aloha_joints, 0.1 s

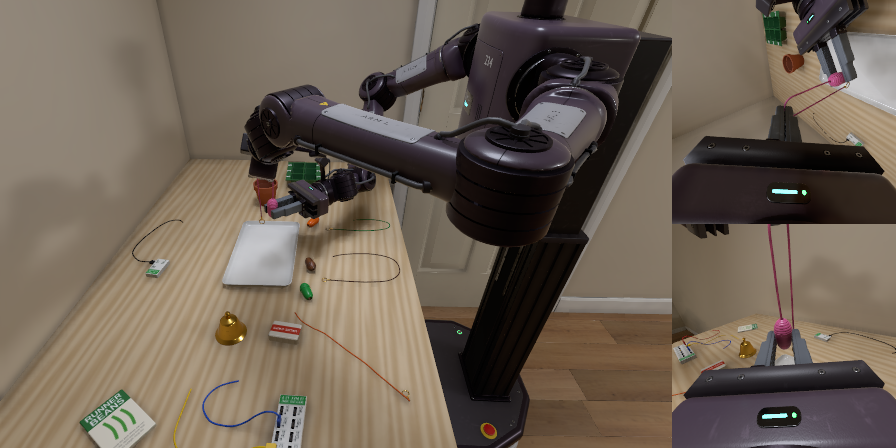R joints 61 28 -117 91 51 -18 -118, 559 66 949, 76 64 1, 64 -76 0, 22. L joints 87 58 -88 102 -36 21 145, 568 76 1085, 27 -79 -54, 13 59 -80, 1. Torso joints 757. Base. Camera 400 776 1404, 2 -83 -56, -100 -4 3
[1.512, 1.010, -1.534, 1.782, -0.630, 0.367, 2.524, 0.01, 1.060, 0.483, -2.044, 1.593, 0.889, -0.306, -2.064, 0.20, 0.757, 0.000, 0.000, 0.000]

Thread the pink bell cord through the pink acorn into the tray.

[1.489, 1.006, -1.541, 1.772, -0.614, 0.362, 2.504, 0.00, 1.061, 0.483, -2.046, 1.594, 0.889, -0.307, -2.068, 0.00, 0.757, 0.000, 0.000, 0.000]
